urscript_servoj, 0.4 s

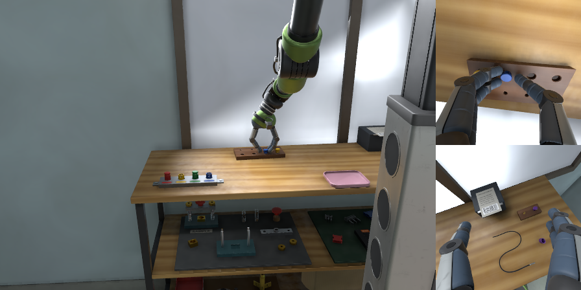R joints 2 -3 106 43 -64 70, 606 -174 203, 71 -6 -71, -9 -100 0, 126, tips 0 -75 146, 12 74 147, -12 74 147. L joints 7 33 40 -37 -80 -74, 614 345 35, 1 -5 -100, -23 97 -5, 20, tips 0 19 146, 12 -18 147, -12 -18 147. Torso joints 736. Base. Camera -615 285 494, 92 18 -34, 18 -98 -3
servoj([0.0298, -0.0552, 1.8519, 0.7518, -1.1097, 1.2296]) # right
rq_move(0) # right
set_thumb([0.000, -0.075, 0.146]) # right
set_index([0.012, 0.074, 0.147]) # right
set_middle([-0.012, 0.074, 0.147]) # right
servoj([0.1212, 0.5685, 0.6961, -0.6525, -1.3912, -1.2911]) # left
rq_move(214) # left
set_thumb([0.000, 0.019, 0.146]) # left
set_index([0.012, -0.018, 0.147]) # left
set_middle([-0.012, -0.018, 0.147]) # left
set_torso([0.736])
set_base([0.000, 0.000, 0.0000])

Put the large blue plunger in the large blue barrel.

servoj([0.1216, 0.5721, 0.6882, -0.6528, -1.3888, -1.2902]) # left
rq_move(234) # left
set_thumb([0.000, 0.014, 0.146]) # left
set_index([0.012, -0.012, 0.147]) # left
set_middle([-0.012, -0.012, 0.147]) # left
set_base([0.000, 0.000, 0.0001])
